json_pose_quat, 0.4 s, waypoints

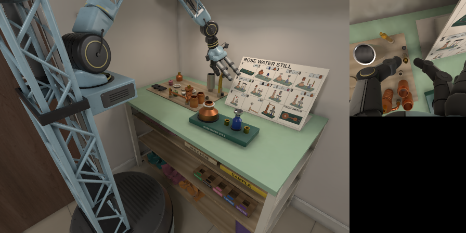R 777 -150 919, 29 -16 -94, -34 -94 6, 27, tips 0 -26 176, 30 125 157, 0 24 178, -30 125 157. Base. Camera -205 -707 1285, 60 61 -52, 68 -73 -5
{"arm": {"position": [0.777, -0.150, 0.919], "rotation": [0.057, 0.971, -0.167, 0.161], "gripper": 0.027, "thumb": [0.000, -0.026, 0.176], "index": [0.030, 0.125, 0.157], "middle": [0.000, 0.024, 0.178], "ring": [-0.030, 0.125, 0.157]}, "base": [0.000, 0.000, 0.000]}

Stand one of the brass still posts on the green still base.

{"arm": {"position": [0.777, -0.150, 0.878], "rotation": [0.056, 0.971, -0.166, 0.162], "middle": [0.000, 0.024, 0.179]}}
